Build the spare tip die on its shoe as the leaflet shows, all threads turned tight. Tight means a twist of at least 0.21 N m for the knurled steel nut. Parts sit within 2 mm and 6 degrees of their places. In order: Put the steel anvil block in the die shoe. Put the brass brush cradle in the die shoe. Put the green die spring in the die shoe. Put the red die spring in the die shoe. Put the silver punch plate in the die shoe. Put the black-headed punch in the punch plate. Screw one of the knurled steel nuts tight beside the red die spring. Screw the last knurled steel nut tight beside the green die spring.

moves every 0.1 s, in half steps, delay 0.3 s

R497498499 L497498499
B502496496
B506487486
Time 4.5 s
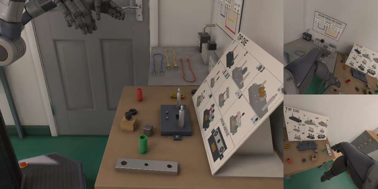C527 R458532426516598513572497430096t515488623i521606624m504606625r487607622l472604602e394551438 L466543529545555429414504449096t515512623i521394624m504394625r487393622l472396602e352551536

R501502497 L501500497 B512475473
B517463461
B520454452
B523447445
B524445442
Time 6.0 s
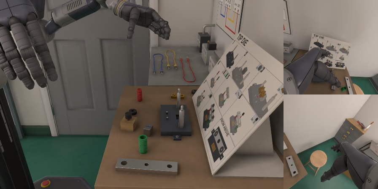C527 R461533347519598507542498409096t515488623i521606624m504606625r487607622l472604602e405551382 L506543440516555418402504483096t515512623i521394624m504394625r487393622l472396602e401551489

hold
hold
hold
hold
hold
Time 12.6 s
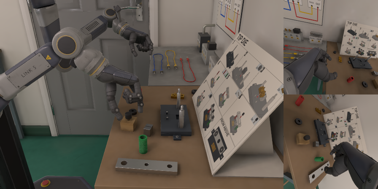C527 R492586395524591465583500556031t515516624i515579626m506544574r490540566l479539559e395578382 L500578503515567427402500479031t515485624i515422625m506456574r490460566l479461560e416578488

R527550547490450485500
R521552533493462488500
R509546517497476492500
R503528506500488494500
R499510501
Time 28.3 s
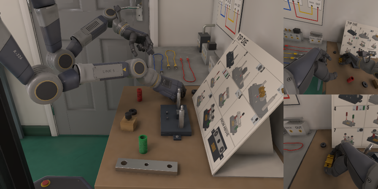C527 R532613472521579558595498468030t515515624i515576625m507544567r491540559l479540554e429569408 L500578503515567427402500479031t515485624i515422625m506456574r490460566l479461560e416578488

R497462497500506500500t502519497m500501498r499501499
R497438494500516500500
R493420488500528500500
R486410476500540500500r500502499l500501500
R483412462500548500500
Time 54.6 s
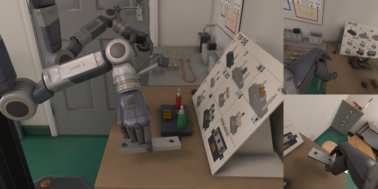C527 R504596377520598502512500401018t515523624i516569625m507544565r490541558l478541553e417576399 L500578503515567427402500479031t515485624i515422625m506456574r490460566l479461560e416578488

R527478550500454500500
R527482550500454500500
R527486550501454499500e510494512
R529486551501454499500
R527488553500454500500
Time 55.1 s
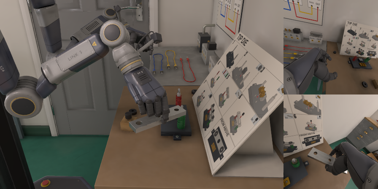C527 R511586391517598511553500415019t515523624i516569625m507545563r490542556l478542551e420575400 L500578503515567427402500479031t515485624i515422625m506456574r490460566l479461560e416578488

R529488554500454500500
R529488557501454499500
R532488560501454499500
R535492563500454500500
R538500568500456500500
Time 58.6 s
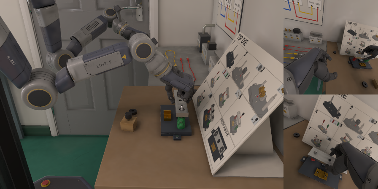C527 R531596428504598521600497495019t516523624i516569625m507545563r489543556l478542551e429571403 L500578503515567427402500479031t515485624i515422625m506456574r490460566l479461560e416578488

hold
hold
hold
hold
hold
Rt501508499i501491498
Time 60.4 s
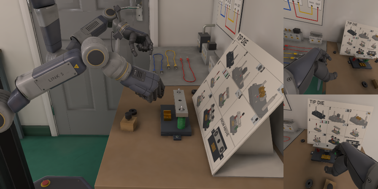C527 R503588423516584552596498473029t515517624i516577626m507544571r490541563l478540557e404578388 L500578503515567427402500479031t515485624i515422625m506456574r490460566l479461560e416578488

R469538495511506497500l501500501
R490526499504502498500
R497510500
Rl500500501
hold
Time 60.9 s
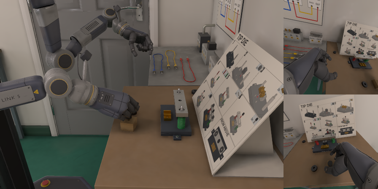C527 R487597420527570566592500462029t515517624i515577626m507544574r490540566l478539559e378572365 L500578503515567427402500479031t515485624i515422625m506456574r490460566l479461560e416578488

hold
hold
hold
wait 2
R500500500
hold
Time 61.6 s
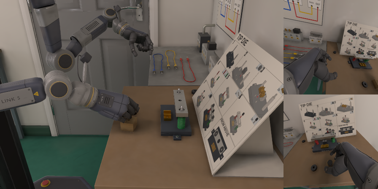C527 R487598420527570566593500462029t515517624i515577626m507544574r490540566l478539560e377572364 L500578503515567427402500479031t515485624i515422625m506456574r490460566l479461560e416578488

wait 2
R499506501t500505500i500494500
R499514501501502501500
R499516499t500505500i500494500
R499514499t500504500i500494500
R497512500t500504500i500494500
R497512500t500504500i500494500
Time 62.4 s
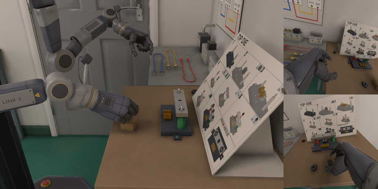C527 R487599420527570566592500461023t515520624i515572626m507544574r490540566l478539560e377572365 L500578503515567427402500479031t515485624i515422625m506456574r490460566l479461560e416578488

R499510499t500504500i501494500
R500506500t500504500i501494500
Rt500505500i501494500
Rt500501500i500498500
Rt500505499i501493498m500500499l501500499
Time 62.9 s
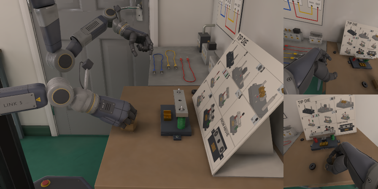C527 R487603420527570566592501461013t515526624i515564626m507544574r490540566l478539560e377572365 L500578503515567427402500479031t515485624i515422625m506456574r490460566l479461560e416578488

Rt501511497i502488496m500500497r500500497l501500497
Rt501515495i502485494
Rm500500497r500500497l501500497
Rt501516496i502485495m500500497r500500497l501500498
Rm500500497l500500498
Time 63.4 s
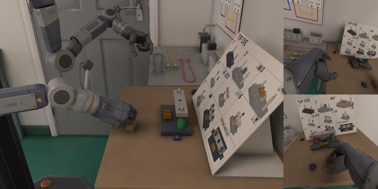C527 R488603420527570566592501461009t515528625i516560626m507544573r490540565l479540558e377572365 L500578503515567427402500479031t515485624i515422625m506456574r490460566l479461560e416578488

R499496499m500500497r500500497l500500498
R499484499
R500466500m500500497r500501497l500501498
R509444503500506500500
R521430504500512500500m500500497r500501498l500501498
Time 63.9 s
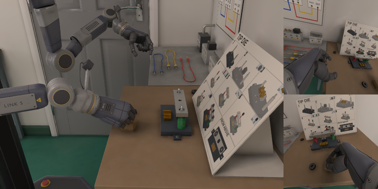C527 R488603420527570566592501461008t515529624i515560626m507544568r490540560l479540554e377572365 L500578503515567427402500479031t515485624i515422625m506456574r490460566l479461560e416578488

R544434508500522500500
R568446515500530500500
R581456516499536499500m500501498r500501499l500501499
R585464517499540499500
R587468515500542500500
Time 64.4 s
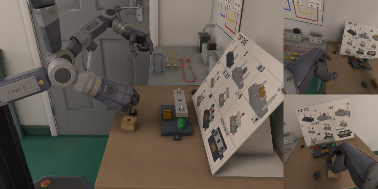C527 R493589421533570563588501453008t515529624i515560626m507544564r490541557l478541552e383575371 L500578503515567427402500479031t515485624i515422625m506456574r490460566l479461560e416578488

R587474515500540500500r500502499
R583486517499534499500e580486572
R573498516499526499500
R547514508501518499500
R521524501501510499500
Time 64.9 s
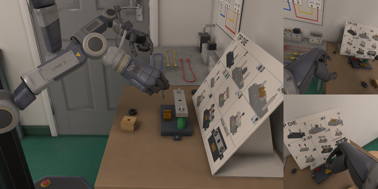C527 R518580425554570547565501424009t515529624i515560626m507545562r490542556l478542551e409578390 L500578503515567427402500479031t515485624i515422625m506456574r490460566l479461560e416578488

R504518498
hold
R497500500
hold
hold
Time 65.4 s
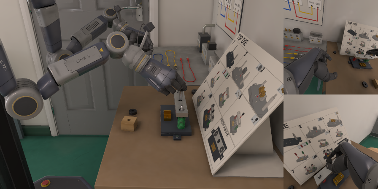C527 R530583427561570538553500415009t515529624i515560626m507545562r490543555l478542551e418575398 L500578503515567427402500479031t515485624i515422625m506456574r490460566l479461560e416578488

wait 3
R497498497
hold
R497498497
hold
hold
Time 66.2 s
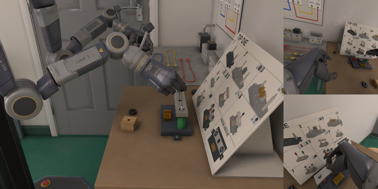C527 R530583427561570538553500415009t515529624i515560626m507545562r490543555l478542551e418575398 L500578503515567427402500479031t515485624i515422625m506456574r490460566l479461560e416578488

R496500499501500499500
R496502499506500497500
R497504500
R499506499
R497508497
R497510497
R499514499
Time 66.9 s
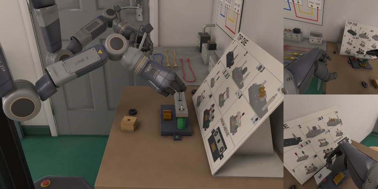C527 R530584427562568540553501415009t515529624i515560626m507545562r490543555l478542551e417576397 L500578503515567427402500479031t515485624i515422625m506456574r490460566l479461560e416578488

R499518499
R499520499
R499520499
R497516500
R496512499
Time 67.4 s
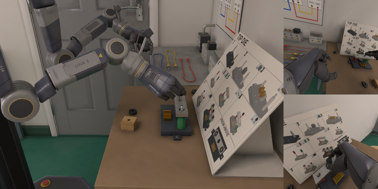C527 R530588427562568540553502415009t515529624i515560626m507545562r490543555l478542551e416576397 L500578503515567427402500479031t515485624i515422625m506456574r490460566l479461560e416578488

R497510497
R499506499
R499502499
hold
hold
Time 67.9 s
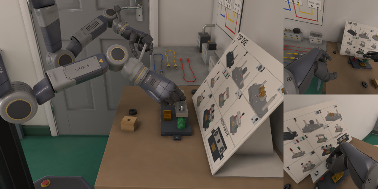C527 R530592427562568540553501415009t515529624i515560626m507545562r490543555l478542551e415576396 L500578503515567427402500479031t515485624i515422625m506456574r490460566l479461560e416578488

Lt500501500i500499500m500500501
Lt500506501i501492501m499500511
Lt500516501i504485501m498486535
Lt500523499i506478499m499463546
Lt500520498i506481498m501443535
Li505489498m502453514
Lm501473501
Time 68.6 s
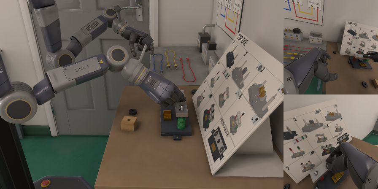C527 R530592427562568540553501415009t515529624i515560626m507545562r490543555l478542551e415576396 L500578503515567427402500479044t515492625i517413626m505455591r490460566l479461560e416578488

hold
Lm500497500
Rt501508498i501492497 L497500492503500500500t500487501i500508501m500510500
R499498499t499500500i500499500 L495506476504502501500t500484501i500512501m500512500
R499488499t500498500i500501500 L490512455510506501500t500486501i500513501m500512500
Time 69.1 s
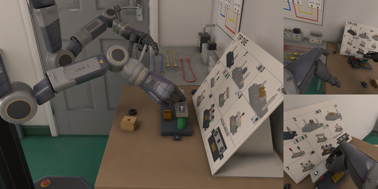C527 R530592427562568540553501415009t515529624i515560626m507545562r490543555l478542551e415576396 L500578503515567427402500479096t515512623i524394624m506394625r490460566l479461560e416578488

R499472499t500497500i500502500 L488518434517510502500t500488500i500512500m500512500
R491456483500496500500t501497500i500503500 L486524418526514505500t500488500i500511500m500512500
R476450458500490500500t500493500i499510500m500500502r500499502l500499501 L484526409534516505500t500494500i500510500m500512500
R465460432500484500500t500487500i500516500m500497504r500496504l501497503 L484528406538518503500t500496500i500504500m500505500
R456474415500478500500t500491500m499500505r500499505l500499504 L484528403540520501500t500497500i500504500m500504500
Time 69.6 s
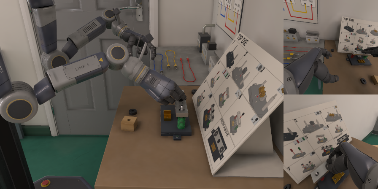C527 R530590427562568540553501415012t515527625i515562626m507545562r490543555l478542551e416576396 L499581494512573432401500484069t515494625i524410626m506409625r490460566l478461560e410579487

R452484408501474499500i500507499m499500506r500499503l500499503 L484528403541522500500t500492499i500504499m500504499r500500499l500500499
R452490408501472499500m500500506r499501504l501499505 L483528404541522497500t500499500i500502500m500502500r500499500
R453494407500472500500m500500505r500500504 L483532407539520496500t500491499i499505499m500505499r500500499
R452496408499470499500m500500504l501500504 L484536409539518496500t500502500i500500501m500499500r500500501l501500500
R453496410500468497500r500500502 L486542416534516496500t500503500i500499500
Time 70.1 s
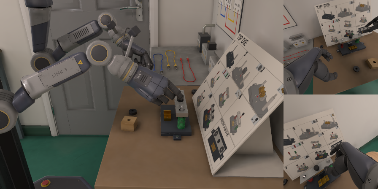C527 R520581409554568550566502425031t515515625i515578626m506544568r490541560l478540555e404579387 L495590470499592461400500502048t515484624i524421625m506421625r490460566l478461560e400578488

R453496410501468499500 L486548427527514495500
R452494411501468499500r500499501 L488548448520510497500
R453494412500470497500r500499501 L495542473511506497500
R455494417499474499500 L497528492
R455494419499478499500 L497512500
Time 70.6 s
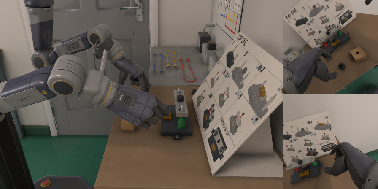C527 R507580384539567563584501446032t515515625i515579625m506544574r490541565l479539560e396578385 L491601447499600494402500519047t515484624i524422625m506422625r490460566l479461559e402578491

R461496433500482500500 L499502501500500500500
R471498451500488500500
R483498471500494500500 L499498501
R491498489
hold
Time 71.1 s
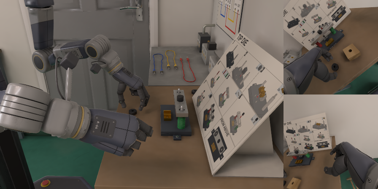C527 R494579361525567570594500466032t515515625i515579625m506544574r490540566l479539560e411578386 L490608443500600500402500522048t515484624i524422625m506421625r490460566l479461559e402578491

hold
hold
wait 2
R499500504
R500500506
L497500503
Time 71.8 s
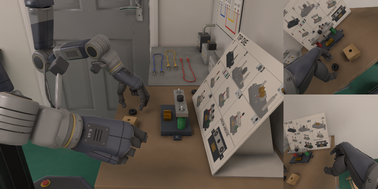C527 R492579357523567571595500469032t515515625i515579625m506544574r490540566l479539560e415577385 L490608443500600500402500521048t515484624i524422625m506421625r490460566l479461559e402578491

hold
L499498501
L499500501t500496500i500504500m500503500
L499506501t500495500i500505500m500504500
L500514503i500505500m500504500
